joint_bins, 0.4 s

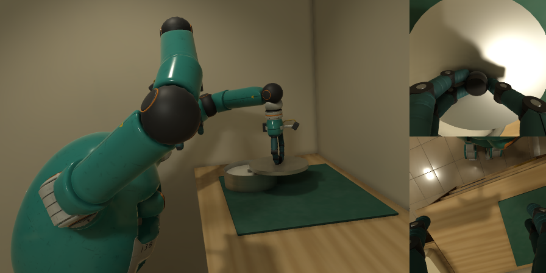R joints 142 50 -48 107 -47 115 -164, 299 -54 312, 0 0 -100, 0 100 0, 126, tips 0 -75 146, 12 74 147, -12 74 147. L joints 114 96 -74 101 -75 96 -65, 486 383 115, 2 0 -100, -13 -99 0, 19, tips 0 19 145, 12 -19 147, -12 -17 146. Torso joints 378. Base. Camera 531 -819 476, -24 95 -21, 97 22 -10

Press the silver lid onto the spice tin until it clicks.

128 128 128 128 128 128 128 255 128 128 128 128 128 128 128 128 128 116 186 134 178 141 119 118 10 128 128 128 128 128 128 128 128 128 128 128 128 128
